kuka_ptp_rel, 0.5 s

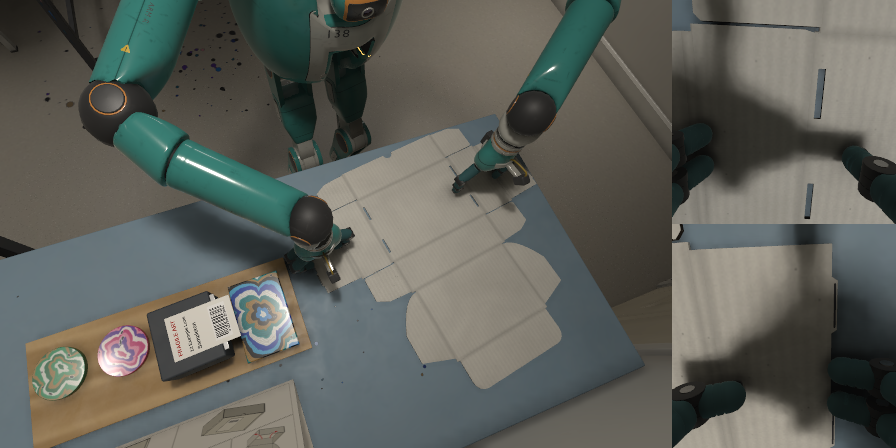R joints 70 61 -71 88 88 -72 131, 494 -256 6, -1 12 -99, -1 -99 -12, 48, tips 0 -31 130, 12 34 133, -12 34 133. L joints 86 45 -85 86 -93 73 -30, 500 128 18, 1 -1 -100, 0 -100 1, 86, tips 0 48 146, 12 -55 147, -12 -55 146. Torso joints 479. Base. Camera 671 -355 742, -28 20 -94, 47 88 4

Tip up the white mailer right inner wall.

R: PTP_REL {A1 2.19, A2 0.95, A3 1.70, A4 2.57, A5 1.65, A6 -2.62, A7 2.21}
R: GRIP(33.9)
R: SET_index({index_x 0.0, index_y -3.5, index_z -2.5})
R: SET_middle({middle_x 0.0, middle_y -3.2, middle_z -2.5})
L: PTP_REL {A1 -0.20, A2 0.02, A3 -0.07, A4 0.07, A5 -0.06, A6 -0.14, A7 0.01}
L: GRIP(70.9)
L: SET_thumb({thumb_x 0.0, thumb_y -12.2, thumb_z -0.3})
L: SET_index({index_x 0.0, index_y 9.7, index_z 0.7})
L: SET_middle({middle_x 0.0, middle_y 10.4, middle_z 0.7})
